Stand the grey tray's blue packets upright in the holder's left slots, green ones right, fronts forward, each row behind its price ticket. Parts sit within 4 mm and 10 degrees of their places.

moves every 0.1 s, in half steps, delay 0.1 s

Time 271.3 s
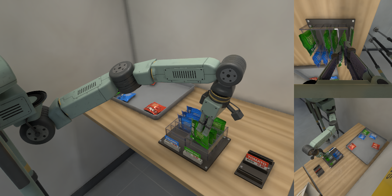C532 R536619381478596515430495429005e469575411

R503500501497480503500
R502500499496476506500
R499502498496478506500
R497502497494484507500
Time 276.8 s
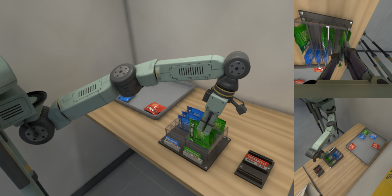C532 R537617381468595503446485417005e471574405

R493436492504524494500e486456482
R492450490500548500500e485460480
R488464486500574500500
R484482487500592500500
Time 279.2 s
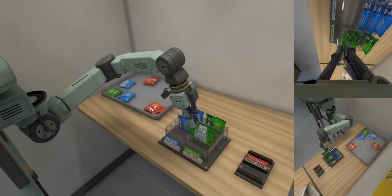C532 R527616386528596492555491583005e447579451

hold
hold
hold
hold
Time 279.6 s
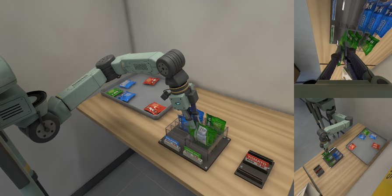C532 R527616386528596492555491583005e447579452

hold
hold
hold
hold
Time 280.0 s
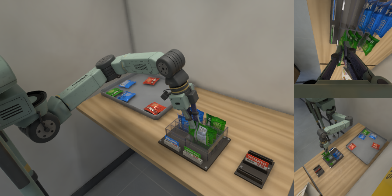C532 R527616386528596492555491583005e447579452

hold
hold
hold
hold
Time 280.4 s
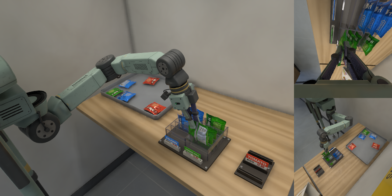C532 R527616386528596492555491583005e447579452

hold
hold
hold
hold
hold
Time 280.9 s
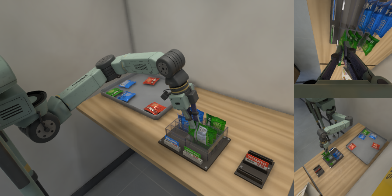C532 R527616386528596492555491583005e447579452

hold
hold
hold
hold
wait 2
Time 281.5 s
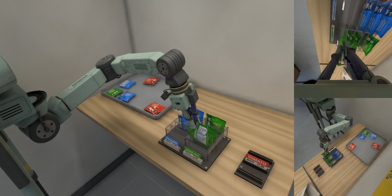C532 R527616386528596492555491583005e447579452

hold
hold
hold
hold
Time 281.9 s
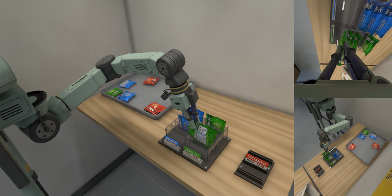C532 R527616386528596492555491583005e447579452

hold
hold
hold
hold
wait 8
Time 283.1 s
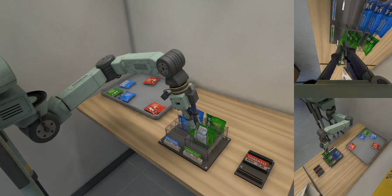C532 R527616386528596492555491583005e447579452

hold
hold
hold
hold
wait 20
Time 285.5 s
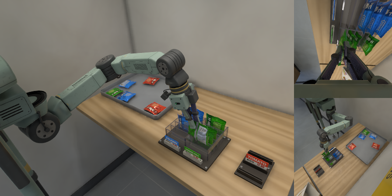C532 R527616386528596492555491583005e447579452

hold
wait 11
R500504500497490497500
R499508498493480494500
R499514498
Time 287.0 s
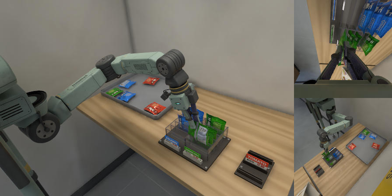C532 R527617386528596492552491585005e446580452

R499520498
R500528500503498497500
R500534500506498493500
R497536497508500493500
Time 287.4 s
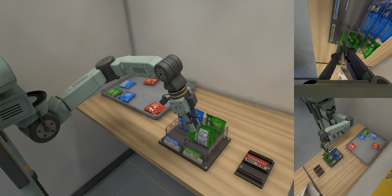C532 R527621386532595493546491588005e445581453

R497534497509502490500
R494528496512500487500
R493522494516500485500
R493514492522500480500e503486492
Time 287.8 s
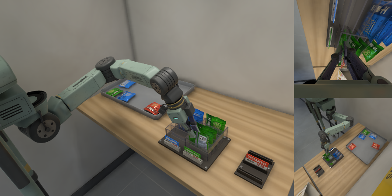C532 R526628385539592499545482587005e444582454

R493508492527500476500
R490506491528500473500
R490504491526500474500
R489498489524500475500
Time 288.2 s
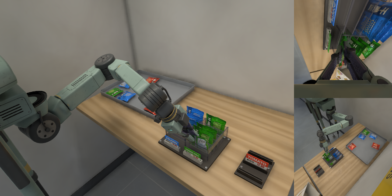C532 R525630384553583515540459582005e445578452

R488494487525500477500
R488496487525500477500
R488500487523500478500
R489502489523500478500e526488463
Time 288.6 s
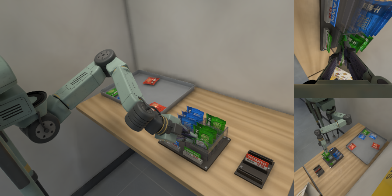C532 R522630381567568529531439573005e448572447

R489504489523500478500e530494462
R491506489525500477500e533496459
R492506490523500478500
R495504493514500486500
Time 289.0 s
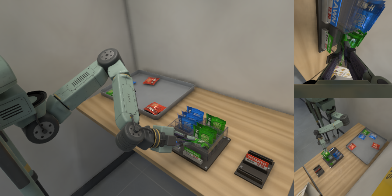C532 R520630379577550539519423561005e454570439

R497502499505500496500
hold
hold
hold
